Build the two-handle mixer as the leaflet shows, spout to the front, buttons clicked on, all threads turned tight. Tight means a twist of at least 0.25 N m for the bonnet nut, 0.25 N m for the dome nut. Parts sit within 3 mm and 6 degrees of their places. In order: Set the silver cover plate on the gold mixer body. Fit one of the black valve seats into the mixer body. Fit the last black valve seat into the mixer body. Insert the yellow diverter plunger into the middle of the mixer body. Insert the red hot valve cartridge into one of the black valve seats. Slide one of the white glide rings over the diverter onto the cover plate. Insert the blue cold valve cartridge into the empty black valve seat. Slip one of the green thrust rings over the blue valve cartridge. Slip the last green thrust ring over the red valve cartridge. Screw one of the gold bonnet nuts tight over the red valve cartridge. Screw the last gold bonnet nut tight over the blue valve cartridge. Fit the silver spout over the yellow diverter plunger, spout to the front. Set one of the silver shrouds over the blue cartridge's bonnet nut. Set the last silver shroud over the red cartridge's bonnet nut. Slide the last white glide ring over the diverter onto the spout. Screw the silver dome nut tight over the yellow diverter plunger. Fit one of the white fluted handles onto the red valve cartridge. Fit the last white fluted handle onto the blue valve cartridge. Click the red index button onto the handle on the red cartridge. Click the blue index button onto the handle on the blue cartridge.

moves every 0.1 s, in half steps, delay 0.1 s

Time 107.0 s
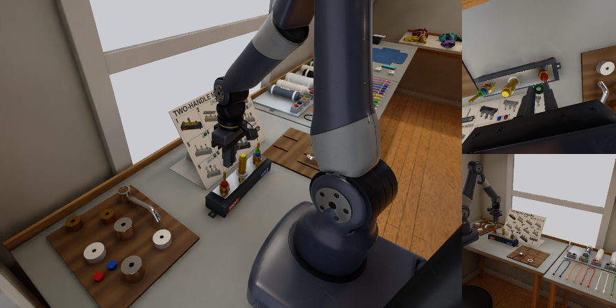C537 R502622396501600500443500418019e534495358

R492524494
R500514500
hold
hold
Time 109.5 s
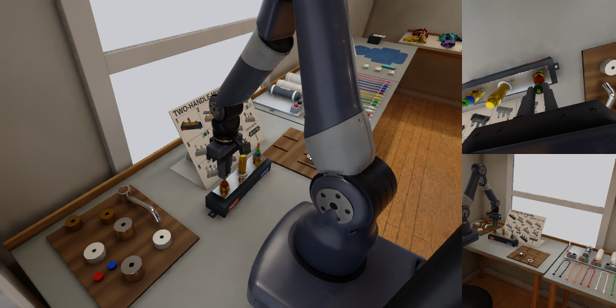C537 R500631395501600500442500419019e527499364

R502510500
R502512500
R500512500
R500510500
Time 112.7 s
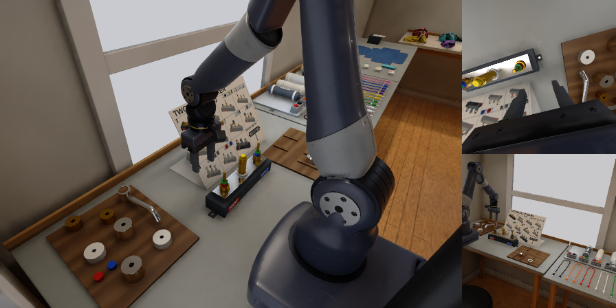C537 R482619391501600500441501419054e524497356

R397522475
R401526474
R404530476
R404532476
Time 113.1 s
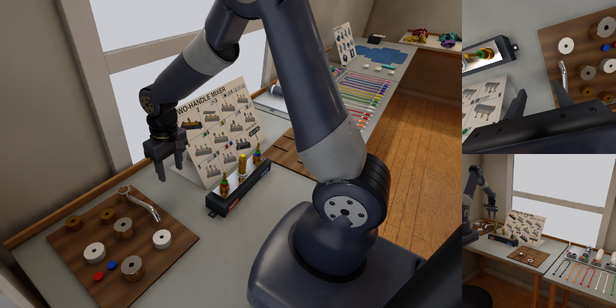C537 R459624385501600500441501419054e509505357

R404534476
R406538477
R408540477
R410544476
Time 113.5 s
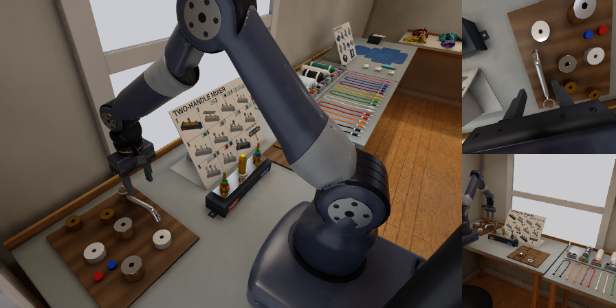C537 R437632380501600500441501419054e494517356

R412548478
R428548482
R443546485
R463538490
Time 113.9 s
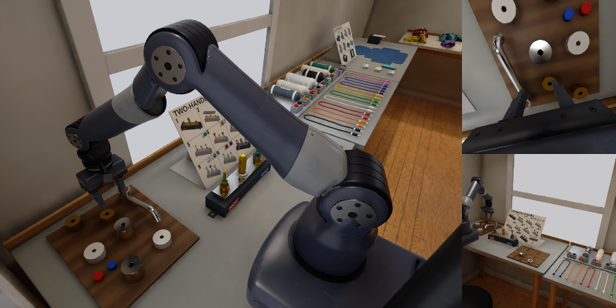C537 R418643376501600500441501419054e481533355

R481530496
R494518499
hold
hold
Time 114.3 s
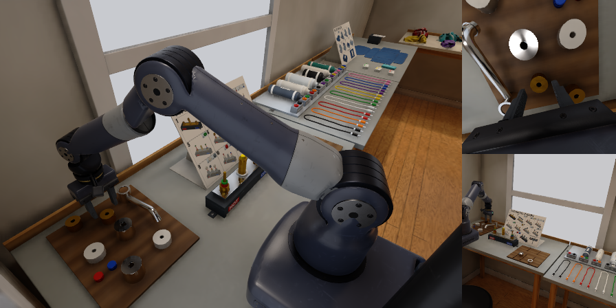C537 R412650374501600500441501419054e477541354

hold
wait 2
R504496501
hold
hold
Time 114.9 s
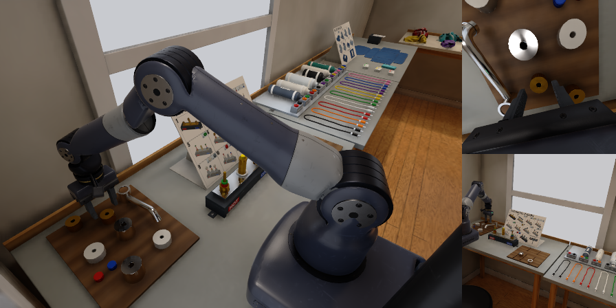C537 R412650374501600500441501419054e477541354

R502500501
R502510501
R502522500
R502526500
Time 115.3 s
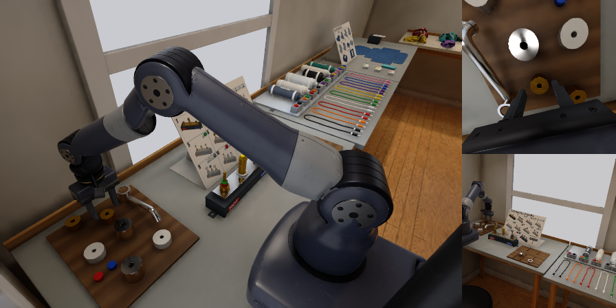C537 R412652374501600500441501419054e477541354

R504526499
R504522501
R502518501
R502512500
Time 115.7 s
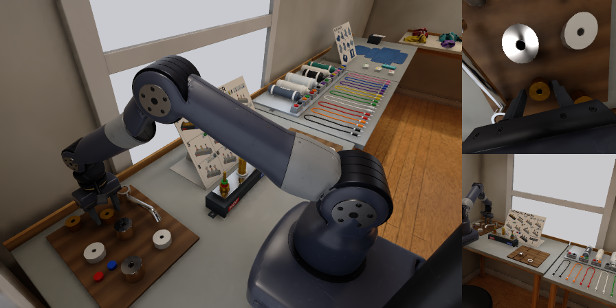C537 R412657374501600500441501419054e475545355

R502506500
R502502500
hold
R502498501500500500475
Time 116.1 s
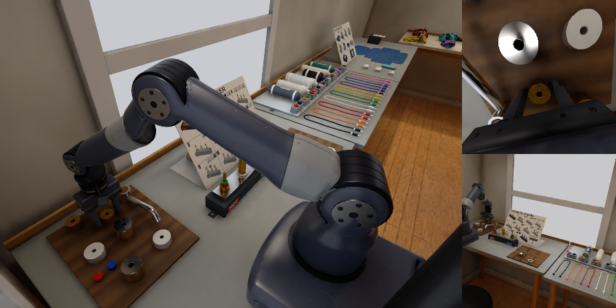C537 R412659374501600500441501419054e475547355

hold
hold
hold
hold
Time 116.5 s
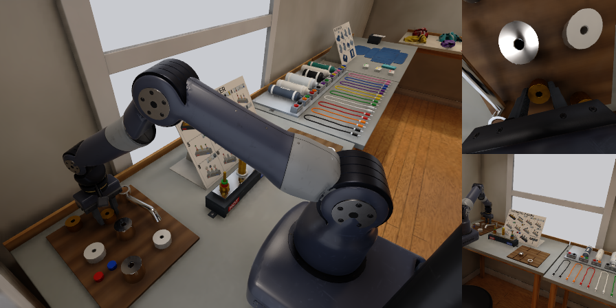C537 R412659374501600500441501419039e475547355

hold
R502482500
R504462501500498500500
R519438504500492500500
R539426509500484500500
R561426516498476500500
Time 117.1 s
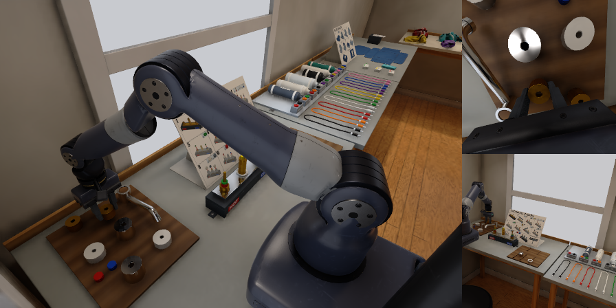C537 R414652375501600500443501418039e477541355

R577436521498468500500
R585444521500464500500
R587450520502464500500
R587456520500464498500
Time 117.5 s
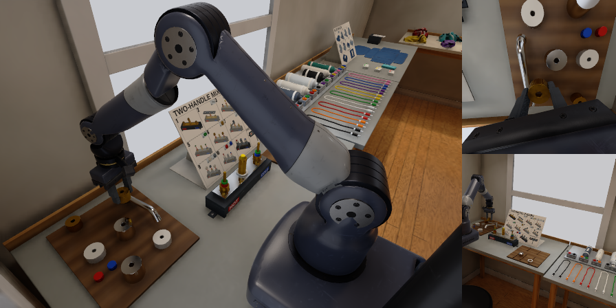C537 R429637378500600500463500407039e489523356

R588460522500464498500
R588464522500464500500
R587466520500464500500
R587470520500464498500
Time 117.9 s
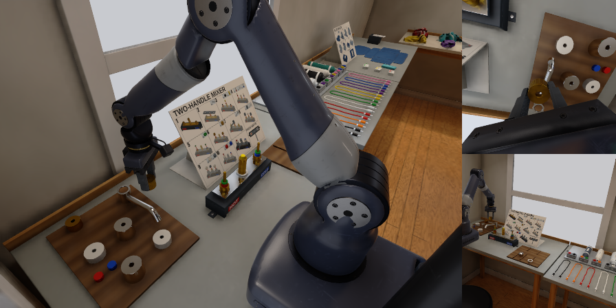C537 R448629383500600500490500401039e502511357

R587472520500464498500
R588474522500464500500
R586476523502464500500
R585480521502464500500
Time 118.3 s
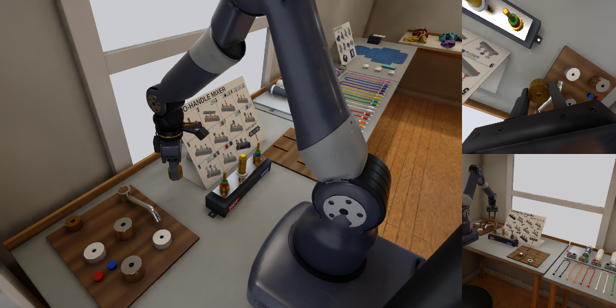C537 R467623387500600499518499402039e515502357

R585484521500464500500
R587488520500464498500
R585492521500464498500
R579504520500466500500
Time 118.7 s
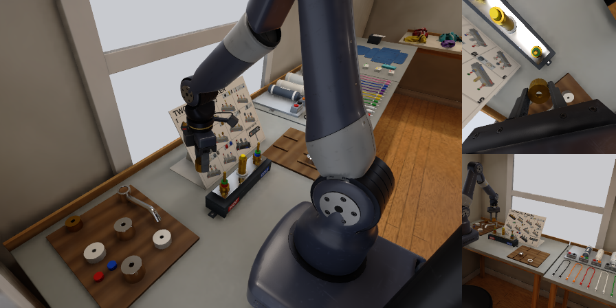C537 R486619392500600500544499410039e527496356

R570520516500470500500
R544538510502482500500
R515550505
R502542500500498500500
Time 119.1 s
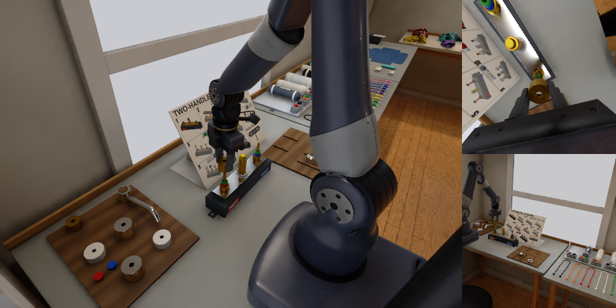C537 R500624395500600500562500421039e531496359

R500528500
R502514500500500500500
hold
hold
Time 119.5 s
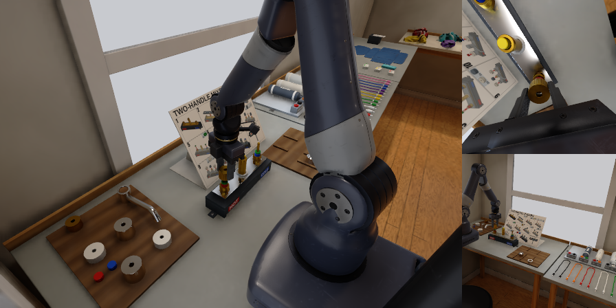C537 R500631395500600499562499422039e527499364

R500498500
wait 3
R500500498
hold
hold
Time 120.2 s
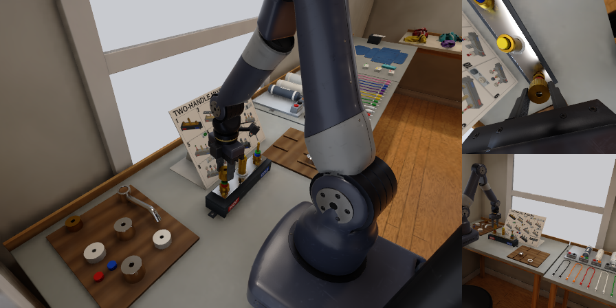C537 R500631395500600499562499422039e527499364

R500498500
hold
R500500500
R502502500
R502504500
R502504500
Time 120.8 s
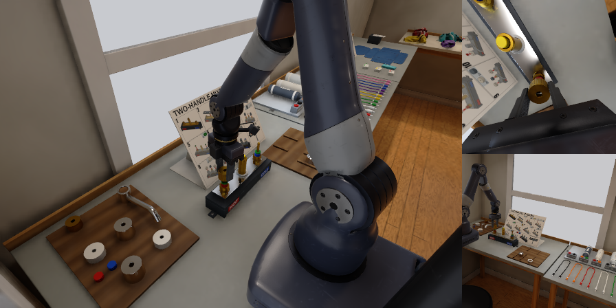C537 R500631395500600499562499422039e527499364

R500504500
R500504500
R502506500
R502506500
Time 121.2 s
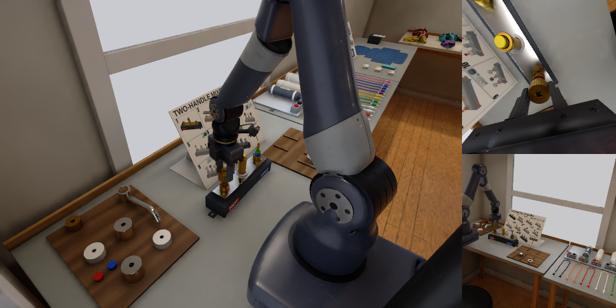C537 R500633395500600500562499422039e526500365

R502506500
R500508500
R502510500
R502510500
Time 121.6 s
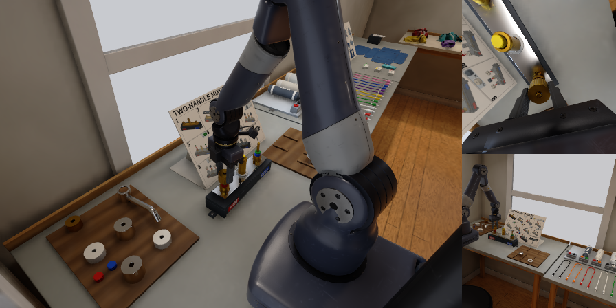C537 R500635395501600499562499422039e525501366

R502510500
R500510500
R500510500
R502510500
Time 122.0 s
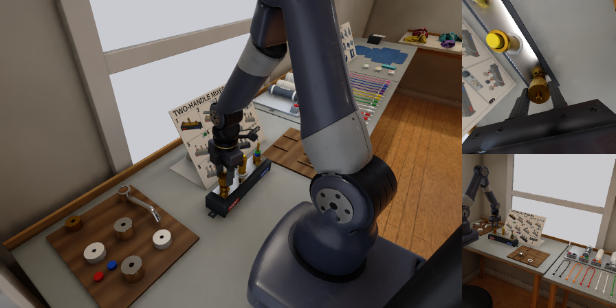C537 R500637395501600499562499422039e524502368

R502508500
R502508500
R500506500
R500504500
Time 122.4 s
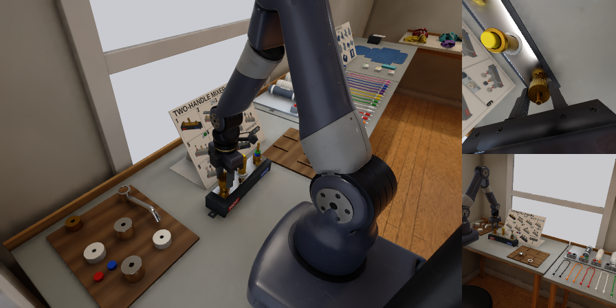C537 R500639395501600499562499422039e522503369

R500504500
R502504500
R502504500
hold
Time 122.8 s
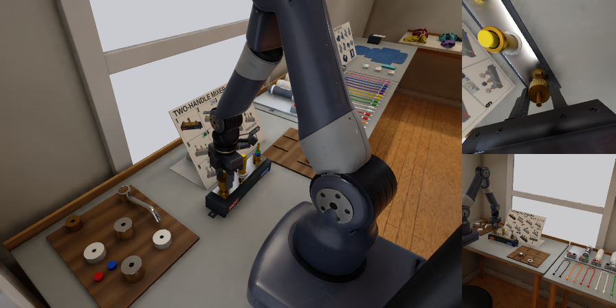C537 R500640395500600499562499422039e522504370

hold
hold
R502500500500544500500
R502500500500588500500
R502502500500604500500
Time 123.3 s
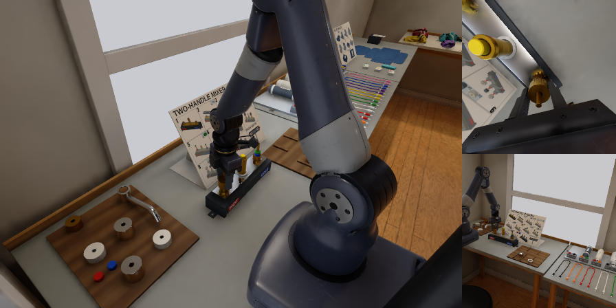C537 R500640395500600500543500410039e522504370

R500502500500606500500
R500502500500604500500
R500502500500604500500
R500502500500606500500
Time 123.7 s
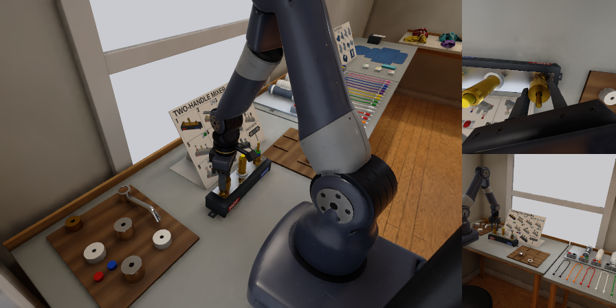C537 R500640395500600500466500406039e522504370

R500502500500604500500
R502502500500604500500
R502502500500606500500
R502502500500606500500
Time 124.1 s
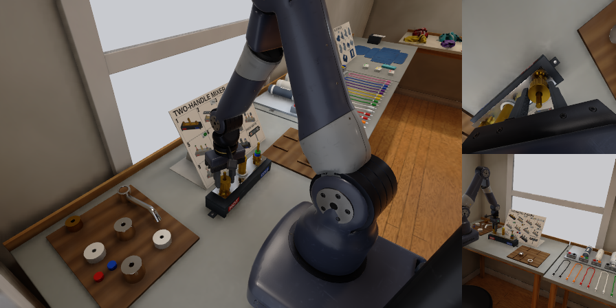C537 R500641395500600500409500459039e522504370

R502502500500604500500
R502502500500604500500
R502502500500606500500
R502502500500604500500
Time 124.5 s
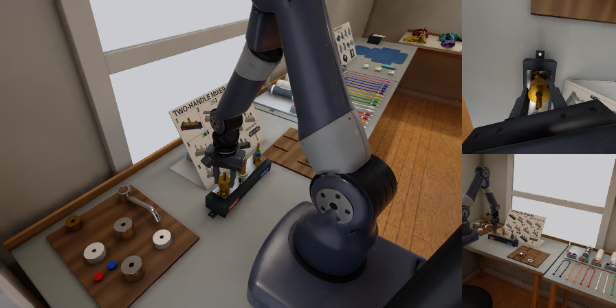C537 R500641395500600500407500537039e521504370

R502502500500606500500
R502502500500604500500
R502502500500604500500
R502502500500606500500
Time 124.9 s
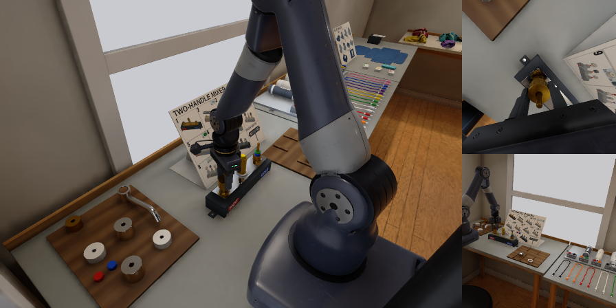C537 R500641395500600500461500592039e521504370

R502502500500606500500
R502502500500604500500
R502500500500598500500
R502500500500560500500
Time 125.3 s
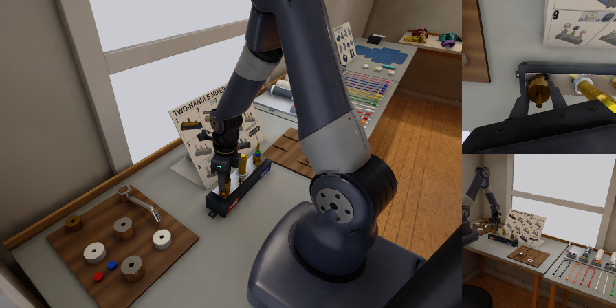C537 R500641395500600500538500592039e521504370

R502500500500522500500
hold
hold
R502502500500500500510
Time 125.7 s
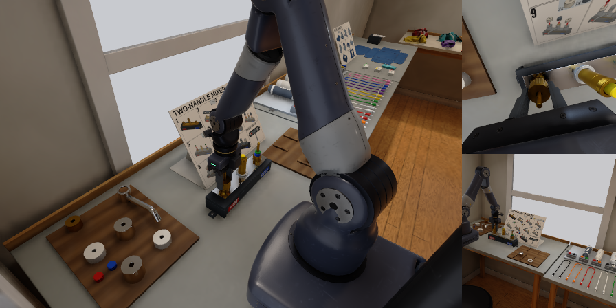C537 R500641395500600500555500584039e521504370

R502502500500500500509
hold
hold
R500498500500492500500
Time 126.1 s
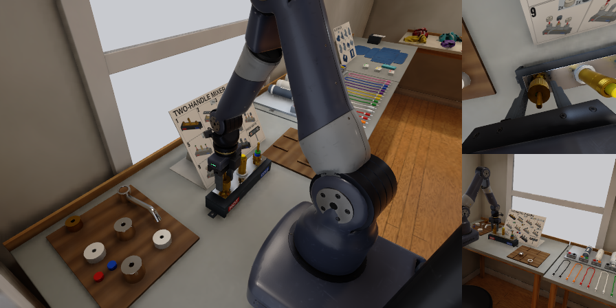C537 R500641395501600500555500584048e521505370

R500498500500454500500
R502498500500414500500
R502500500500396500500
R502500500500392500500
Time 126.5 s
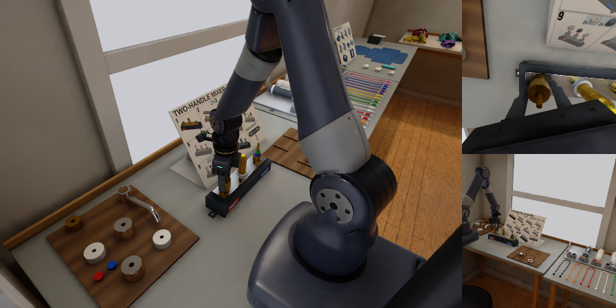C537 R500641395501600500513500599048e521505370

R500500500500392500500
R500498500500392500500
R502498500498392500500
R502500500498392500500
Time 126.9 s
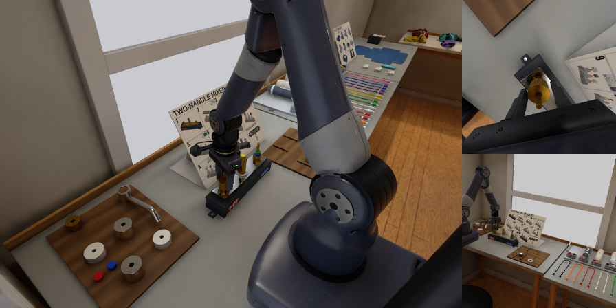C537 R500641395501600500437501578048e521505370

R502500500500392500500
R500500500500392502500
R500498500500394500500
R502498500500394500500
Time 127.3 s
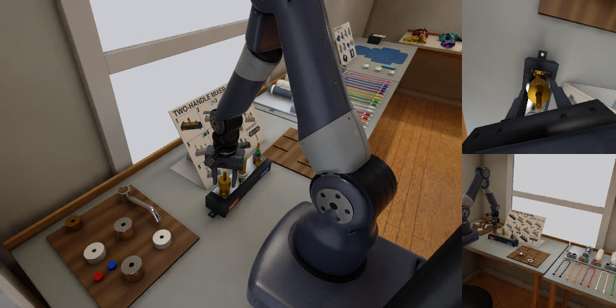C537 R500641395500600500400500507048e521505370

R502500500500392500500
R502500500500392500500
R500500500500392500500
R500498500500394500500
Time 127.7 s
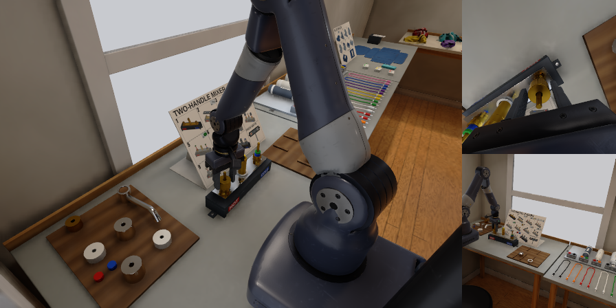C537 R500641395500600500427500432048e521505370

R502500500500392500500
R502500500500392500500
R502500500500392500500
R502498500500392500500
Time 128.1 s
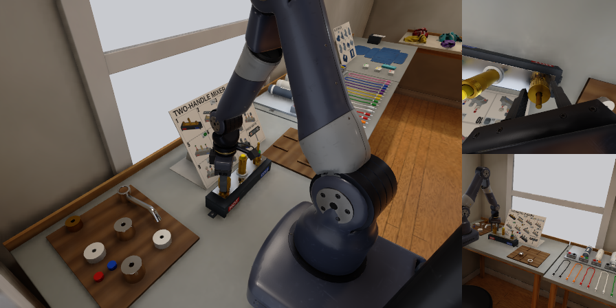C537 R500641395500600500500500400048e521505370

R502498500500394500500
R500500500500394500500
R500500500500392500500
R502500500500392500500
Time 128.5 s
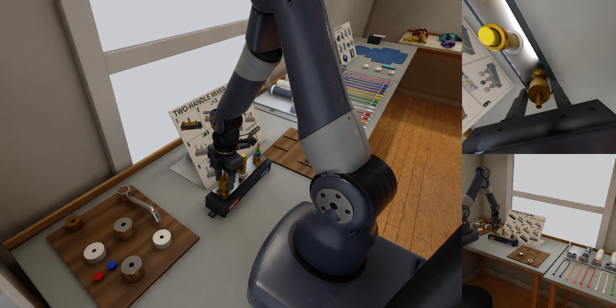C537 R500641395500600500573499431048e521505370

R502498500500392500500
R502498500500394500500
R500498500500394500500
R500500500500400500500
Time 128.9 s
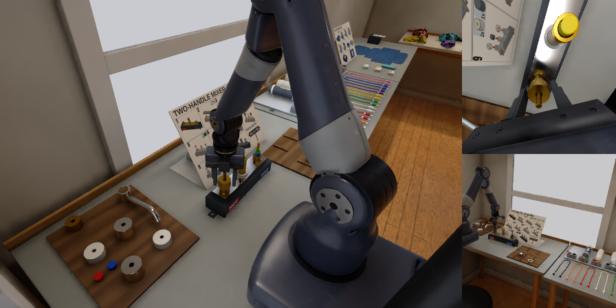C537 R500641395501600500600499506048e521505370

R502500500500438500500
hold
hold
R500500500500500500481
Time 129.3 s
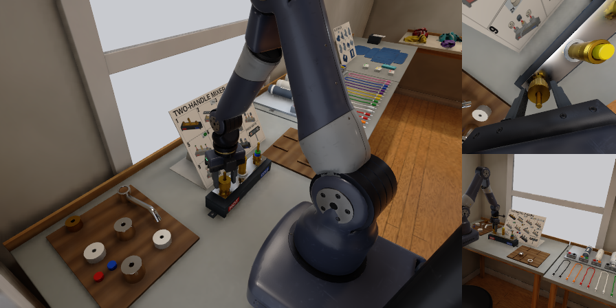C537 R500641395501600500590499543048e521505370

hold
hold
R502498500
R502498500500508502500
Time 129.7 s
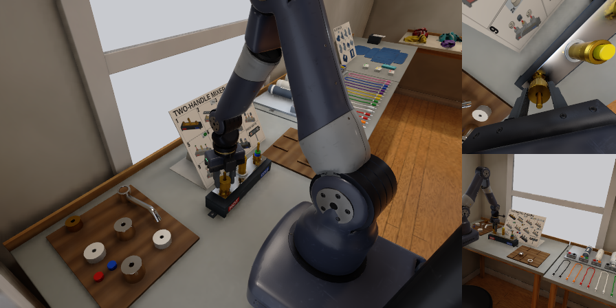C537 R500641395501600500590499543039e521505370

R502498500500546502500
R502498500500586500500
R502498500500604500500
R502498500500606500500
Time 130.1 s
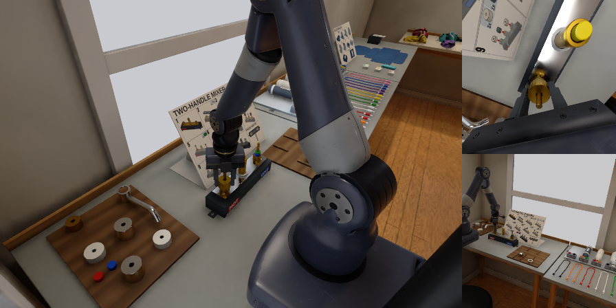C537 R500641395501600500600499500039e521505370

R502498500500606500500
R502498500500606500500
R502498500500606500500
R500498500500608500500
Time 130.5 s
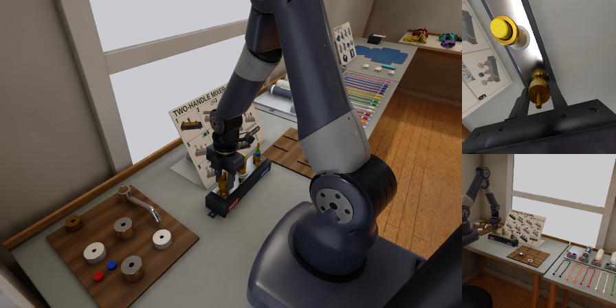C537 R500641395501600500569499428039e521505371

R500498500500608500500
R500498500500608500500
R500498500500606500500
R500498500500606500500
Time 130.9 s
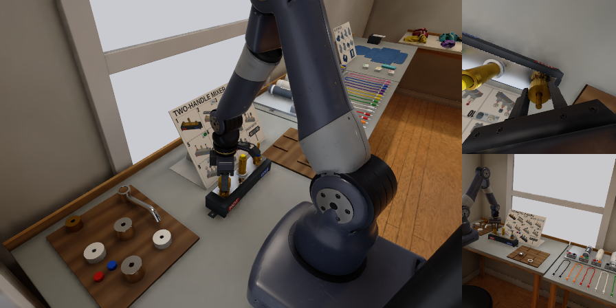C537 R500641395500600499494500400039e521505371

R500498500500608500500
R500498500500608500500
R500498500500606500500
R500498500500608500500
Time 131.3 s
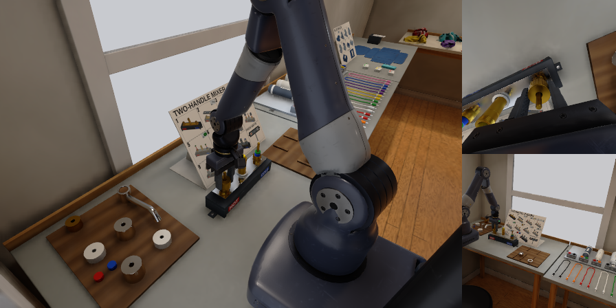C537 R500641395500600500423500436039e521505371

R502498501500608500500
R502498501500608500500
R502498501500606500500
R502498501500608500500
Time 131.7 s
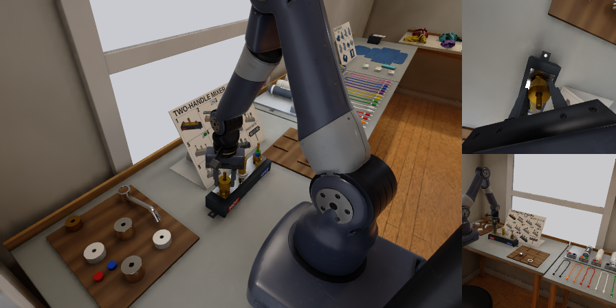C537 R500641395500600500401500512039e521505371

R502498500500608500500
R502498500500606500500
R502498500500606500500
R502498501500608500500
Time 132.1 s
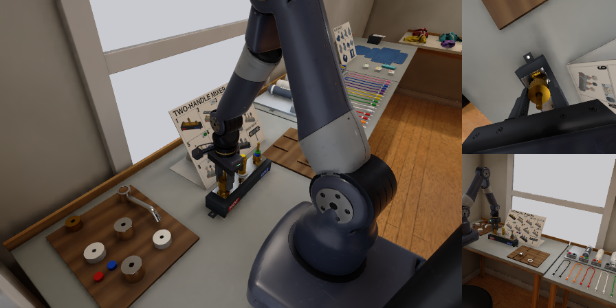C537 R500641395500600500441500581039e521505371

R502498500500608500500
R502498500500608500500
R502498500500608500500
R502498500500600500500
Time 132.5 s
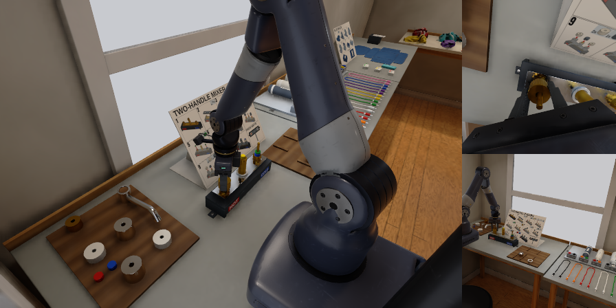C537 R500641395500600500518500598039e521505371

R502498500498562500500
R502498500500522500500
hold
hold
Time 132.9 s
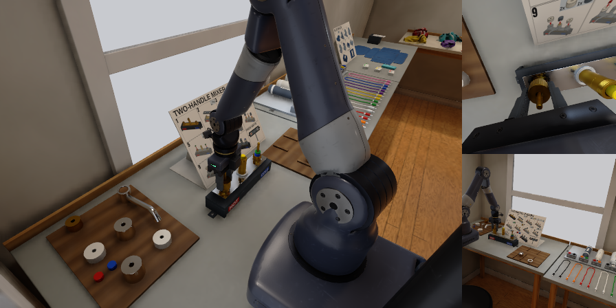C537 R500641395500600500554500584039e521505371

hold
hold
R502498500500500500510
R502498500500500500509
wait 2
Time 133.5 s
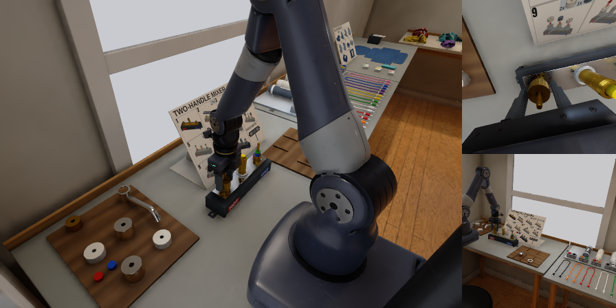C537 R500641395500600500554500584048e521505371

R502500500500476500500
R502500500500432500500
R502500500500404500500
R500500500500394500500
